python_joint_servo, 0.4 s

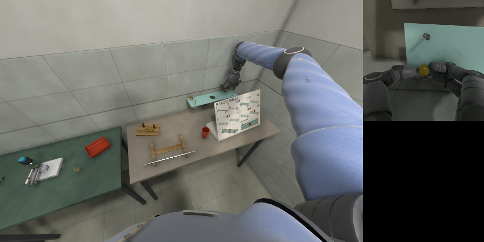R joints 93 33 -113 37 -72 19 -4, 1026 -566 162, 10 2 -99, -19 98 0, 33, tips 0 -28 158, 15 26 160, -15 29 160. Torso joints 794. Base. Camera 137 -18 789, 67 -9 -74, -14 -99 0
arm.servo_j([1.620, 0.579, -1.978, 0.643, -1.255, 0.331, -0.066])
arm.gripper.move(0.033)
arm.move_thumb(0.000, -0.028, 0.158)
arm.move_index(0.015, 0.026, 0.160)
arm.move_middle(-0.015, 0.029, 0.160)
torso.move(0.794)
base.move(0.000, 0.000, 0.000)

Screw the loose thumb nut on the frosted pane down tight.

arm.servo_j([1.632, 0.566, -2.043, 0.625, -1.229, 0.416, -0.329])
arm.gripper.move(0.032)
arm.move_thumb(0.000, -0.028, 0.159)
arm.move_middle(-0.015, 0.026, 0.160)
